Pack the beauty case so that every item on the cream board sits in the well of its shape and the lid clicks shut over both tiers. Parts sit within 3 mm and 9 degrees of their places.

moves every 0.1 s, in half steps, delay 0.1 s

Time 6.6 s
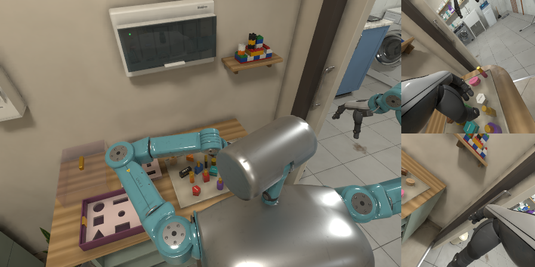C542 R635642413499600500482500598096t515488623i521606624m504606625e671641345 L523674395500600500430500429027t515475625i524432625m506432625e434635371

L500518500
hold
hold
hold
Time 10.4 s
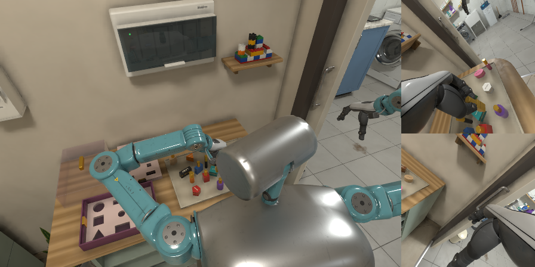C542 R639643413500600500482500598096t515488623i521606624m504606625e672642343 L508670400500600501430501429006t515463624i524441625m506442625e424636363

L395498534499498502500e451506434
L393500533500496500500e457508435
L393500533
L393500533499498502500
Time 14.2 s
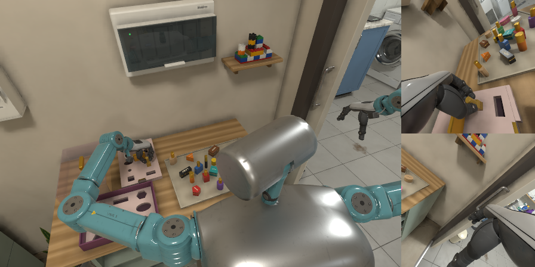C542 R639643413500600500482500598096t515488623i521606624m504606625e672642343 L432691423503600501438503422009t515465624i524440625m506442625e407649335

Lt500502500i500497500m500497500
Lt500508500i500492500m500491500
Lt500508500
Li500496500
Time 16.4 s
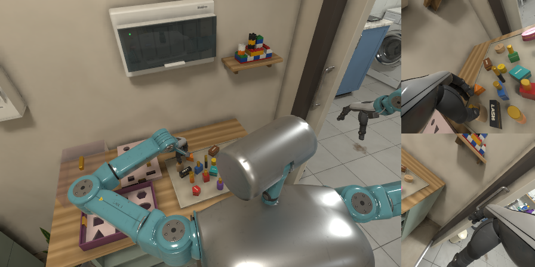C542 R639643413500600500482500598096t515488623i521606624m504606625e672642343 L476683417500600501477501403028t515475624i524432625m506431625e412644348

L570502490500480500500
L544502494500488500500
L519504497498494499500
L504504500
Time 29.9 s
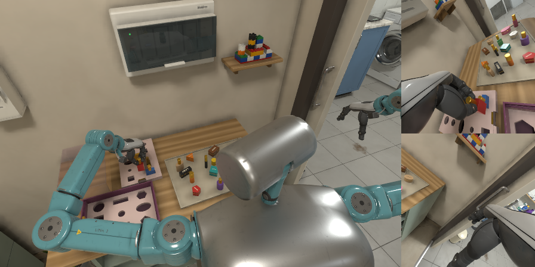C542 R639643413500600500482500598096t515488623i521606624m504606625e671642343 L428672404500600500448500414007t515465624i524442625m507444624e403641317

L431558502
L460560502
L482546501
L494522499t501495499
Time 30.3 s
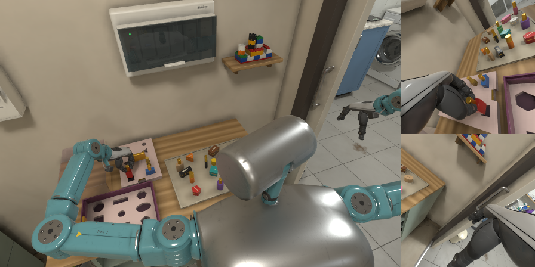C542 R639643413500600500482500598096t515488623i521606624m504606625e671642343 L416684404500600500448500414007t515465624i524442625m507444624e403644315

L500506500t501496499i500504499
hold
hold
hold
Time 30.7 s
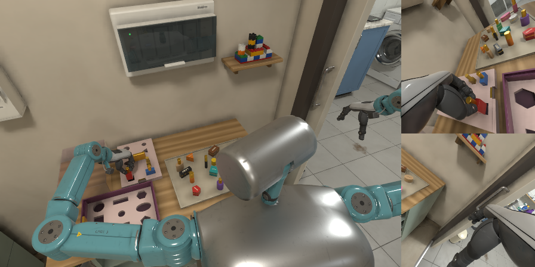C542 R639643413500600500482500598096t515488623i521606624m504606625e671642343 L415686404500600500448500414007t515466624i524442626m507444624e403644315

L497506501498492495500
L497512503496486489500
L497514503498490490500
L499510502
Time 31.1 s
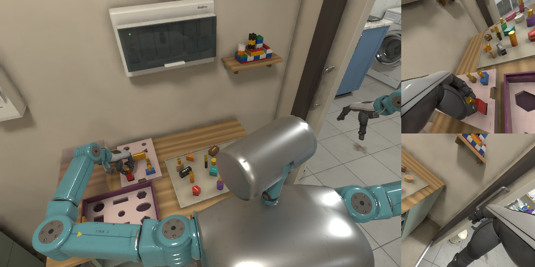C542 R639643413500600500482500598096t515488623i521606624m504606625e671642343 L415687405504600498454500411007t515466624i524442626m507444624e403644315

L500514500
L501518498
L500520500
L500516500
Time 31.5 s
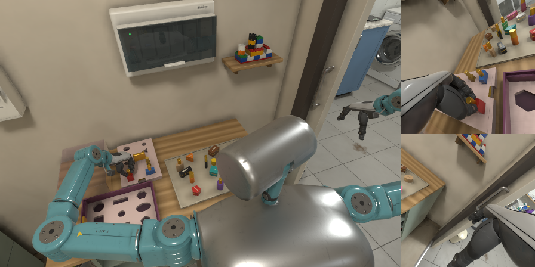C542 R639643413500600500482500598096t515488623i521606624m504606625e671642343 L415691405505600498454501411007t515466624i524442626m507444624e403645314

L502510501
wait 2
Lt501497499i499503499m500501500
Lt500499500i500501500
Lt500501500i500499500m500499500
Lt500501500i500499500m500498500
Lt500502500i500498500m500497500
Lt500502500i500497500m500497500
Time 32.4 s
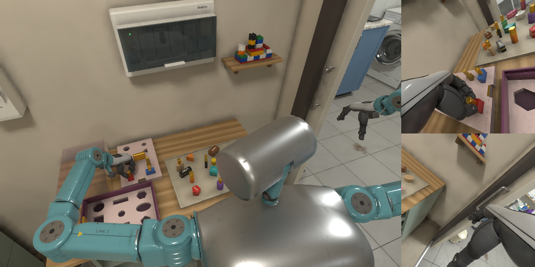C542 R639643413500600500482500598096t515488623i521606624m504606625e671642343 L415692405505600498454501411010t515467624i524441626m507443624e403645314

Lt500506500i500493500m500493500
Lt500507500i500491500m500491501
hold
hold
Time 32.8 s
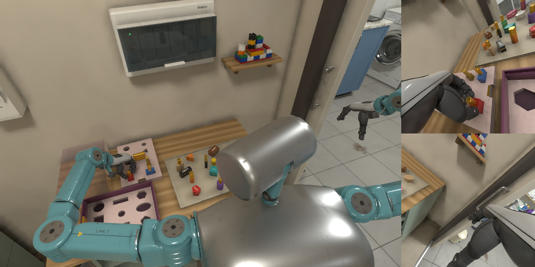C542 R639643413500600500482500598096t515488623i521606624m504606625e671642343 L415692405505600498454501411025t515474624i524433626m507434625e403645314

Li499499500m500498500
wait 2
L499498497
L500494496
L510476498
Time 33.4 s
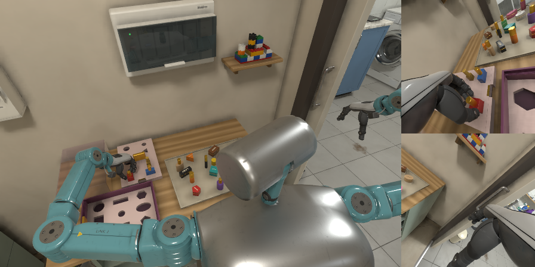C542 R639643413500600500482500598096t515488623i521606624m504606625e671642343 L415692404505600498454501411029t515475624i524431626m507431625e403645314

L529458500
L563458497499500502500
L592470495501502503500
L608486494501502503500
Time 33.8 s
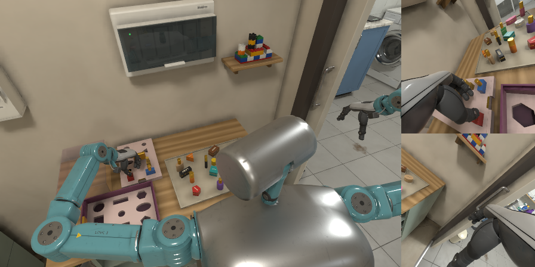C542 R639643413500600500482500598096t515488623i521606624m504606625e671642343 L427684404504600499454500411029t515475624i524431626m507431625e403644314

L612496495501502503500
L612500495e502496529
L613500493500502500500e503494537
L613498493502504501500
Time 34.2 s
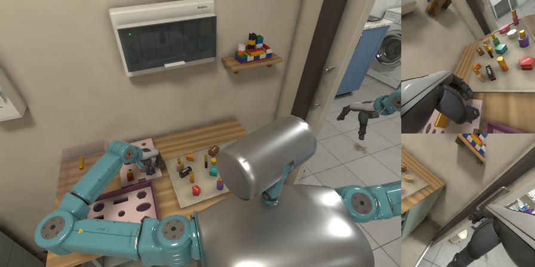C542 R639643413500600500482500598096t515488623i521606624m504606625e671642343 L448684403502600499453500412029t515475624i524431626m507431625e403644318

L613500493
L612502495499502502500
L607502495499502502500
L589502496502502501500
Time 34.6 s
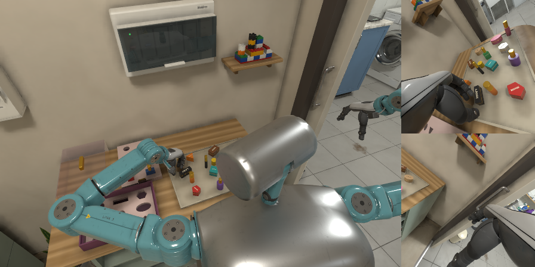C542 R639643413500600500482500598096t515488623i521606624m504606625e671642343 L472684401500600499451499413029t515475624i524431626m507431625e405644330

L566506494
L537506497
L513504499
Le500492500
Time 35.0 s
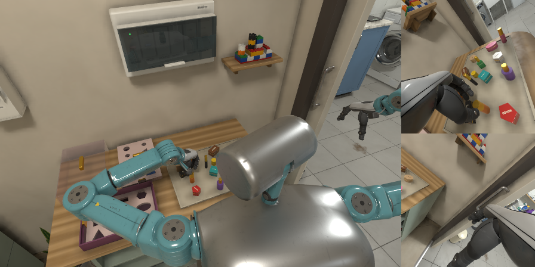C542 R639643413500600500482500598096t515488623i521606624m504606625e671642343 L484685401500600500450500413029t515475624i524431626m507431625e409645342

hold
hold
hold
L498510499t500502500i500498500m500498500
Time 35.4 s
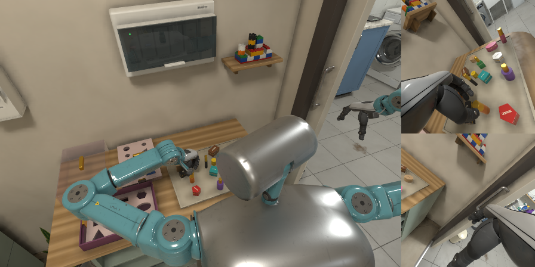C542 R639643413500600500482500598096t515488623i521606624m504606625e672642343 L484685401500600500450500413029t515475624i524431626m507431625e409644342

L498520499
L500528500m500498500
L500530500
L500524500
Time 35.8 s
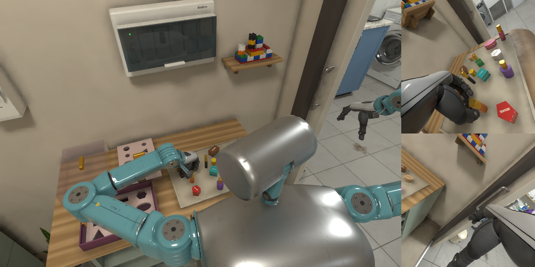C542 R639643413500600500482500598096t515488623i521606624m504606625e672642343 L483689401500600500450500413032t515477624i524429626m507429625e409646341

L500518500
hold
hold
hold
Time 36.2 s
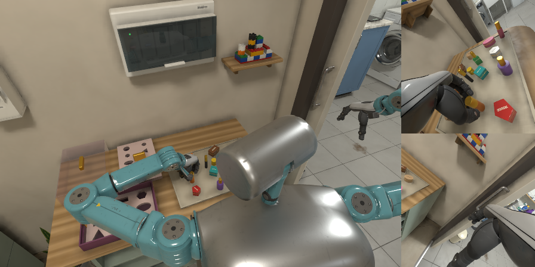C542 R639643413500600500482500598096t515488623i521606624m504606625e672642343 L483692401500600500450500413033t515477624i524429626m507429625e409647341

Lt501495500i500506500m500505500
hold
Lt500495500i500506500m500505500
Lt500496500i500506500m500505500
Lt500496500i500506500m500505500
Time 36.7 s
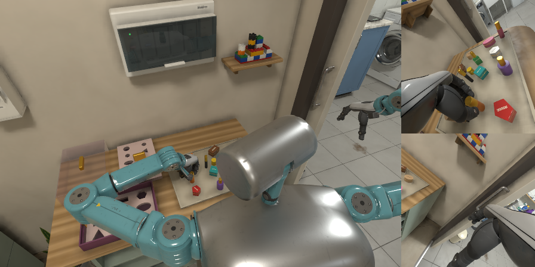C542 R639643413500600500482500598096t515488623i521606624m504606625e672642343 L483692401500600500450500413022t515472624i524436626m507435625e409647341

Lt500496500i500507499m500505500
Lt500501500i500502499m500505500
Lm500505500
Lt500497499i500502499m500501499
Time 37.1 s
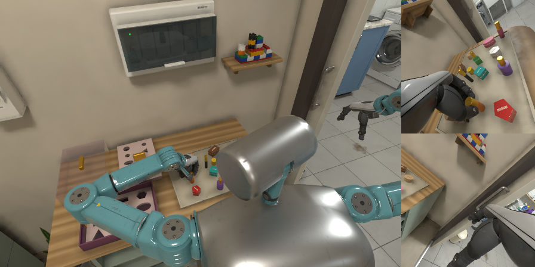C542 R639643413500600500482500598096t515488623i521606624m504606625e672642343 L483692401500600500450500413016t515471625i524440625m507440626e409647341

Lt501491498i499504499m500501499
L500498500t501490498
L500494500t501492498i499504499
L499480502m499503499
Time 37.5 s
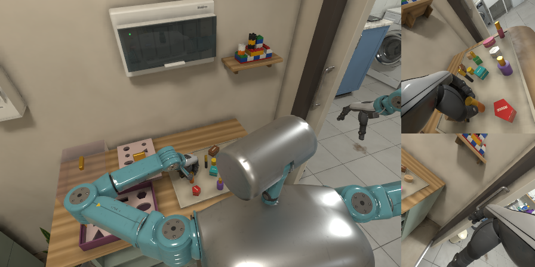C542 R639643413500600500482500598096t515488623i521606624m504606625e672642343 L483692401500600500450500413014t515469624i524440625m507440625e409647341

L497464503i499505499
L488444512500494500500
L473428525499486502500
L458426540500476500500
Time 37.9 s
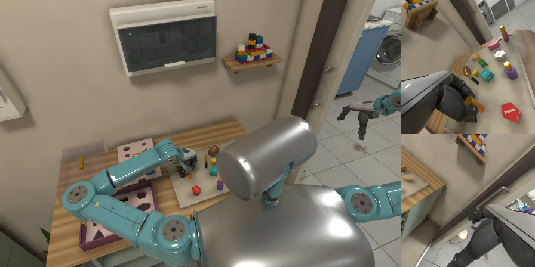C542 R639643413500600500482500598096t515488623i521606624m504606625e672642343 L480681403500600500455500411014t515469624i524440626m506441625e409643342

L442442551500468500500i499506498
L434460560500464500500t500493498
L432474564500462500500t500492498e505484509
L432486564500462500500t500491498m500503498
